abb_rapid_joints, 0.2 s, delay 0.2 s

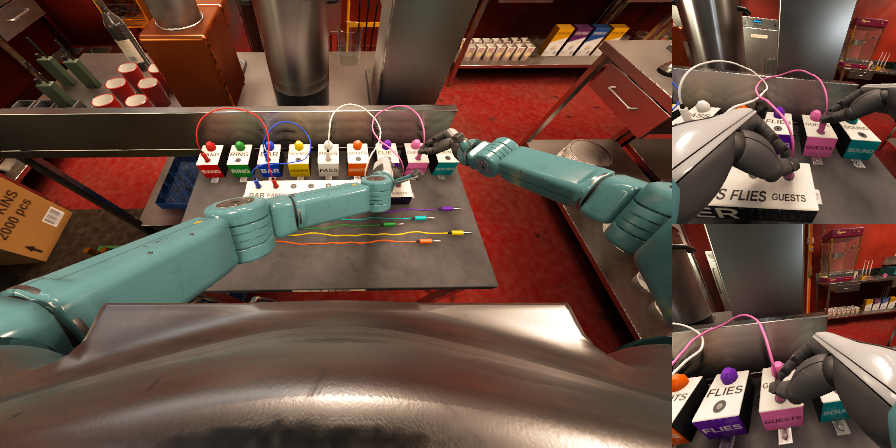R joints 60 47 -84 68 53 -9 84, 622 -273 105, 30 65 -70, 91 -41 1, 0, tips 18 38 124, 17 55 125, 7 46 63. L joints 52 -12 -84 53 -5 -45 133, 530 -190 87, 26 -67 -70, -94 -35 -1, 0, tips 18 -36 124, 16 -53 126, 7 -44 64. Torso joints 454. Base. Head 0 62. Camera 90 1 612, 47 0 -88, 0 -100 0
T_ROB_R: MoveAbsJ [59.5,46.6,-84.3,67.9,52.6,-9.3,83.7], vmax, fine, tool0;
T_ROB_R: g_MoveTo 0.0;
T_ROB_R: Set_thumb [17.9,38.1,124.4];
T_ROB_R: Set_index [17.2,55.3,125.1];
T_ROB_R: Set_middle [6.7,45.6,62.6];
T_ROB_L: MoveAbsJ [51.8,-11.8,-84.3,52.6,-5.3,-45.2,132.8], vmax, fine, tool0;
T_ROB_L: g_MoveTo 0.0;
T_ROB_L: Set_thumb [18.0,-36.5,124.4];
T_ROB_L: Set_index [16.3,-53.3,125.9];
T_ROB_L: Set_middle [6.6,-44.3,63.6];
Set_torso [454.0];
Set_base [0.0,0.0,0.0];
Set_head [-0.1,62.1];

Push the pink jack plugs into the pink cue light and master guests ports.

T_ROB_R: MoveAbsJ [60.2,48.1,-84.6,70.0,53.1,-10.8,83.5], vmax, fine, tool0;
T_ROB_R: Set_thumb [15.8,41.6,122.4];
T_ROB_R: Set_index [16.7,52.8,123.1];
T_ROB_R: Set_middle [6.7,43.5,65.2];
T_ROB_L: MoveAbsJ [51.8,-10.3,-84.0,56.3,-3.8,-47.9,131.2], vmax, fine, tool0;
T_ROB_L: Set_thumb [15.9,-40.5,122.4];
T_ROB_L: Set_index [17.3,-49.9,123.9];
T_ROB_L: Set_middle [6.6,-44.4,65.0];
Set_head [-0.1,61.9];
